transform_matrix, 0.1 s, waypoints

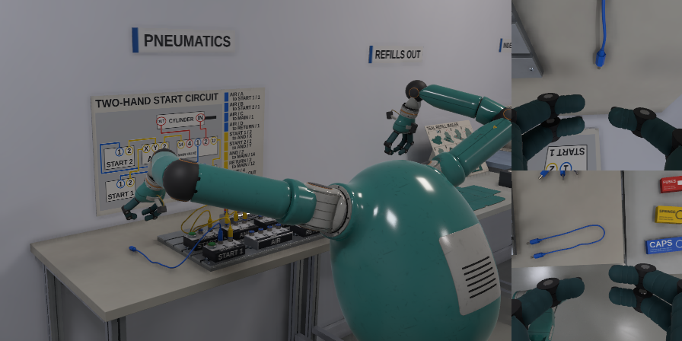R 345 -418 1103, 29 0 -96, 0 -100 0, 22, tips 0 -20 130, 12 19 131, -12 18 130. L 616 424 961, 56 6 -83, 1 100 8, 21, tips 0 19 129, 12 -19 131, -12 -18 130. Base. Camera -800 1150 1489, 75 -62 -24, -63 -77 2
right matrix: 0.956 0.003 0.293 0.345 0.002 -1.000 0.004 -0.418 0.293 -0.003 -0.956 1.103; gripper: 0.022; thumb: 0.000 -0.020 0.130; index: 0.012 0.019 0.131; middle: -0.012 0.018 0.130
left matrix: -0.830 0.011 0.558 0.616 0.054 0.997 0.060 0.424 -0.555 0.080 -0.828 0.961; gripper: 0.021; thumb: 0.000 0.019 0.129; index: 0.012 -0.019 0.131; middle: -0.012 -0.018 0.130
base: 0.000 0.000 0.000

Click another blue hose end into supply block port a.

right matrix: 0.958 0.011 0.288 0.346 0.009 -1.000 0.009 -0.418 0.288 -0.006 -0.958 1.102
left matrix: -0.804 -0.104 0.585 0.625 -0.083 0.995 0.063 0.431 -0.589 0.002 -0.808 0.949; thumb: 0.000 0.020 0.129; middle: -0.012 -0.019 0.130
base: 0.000 -0.001 0.000
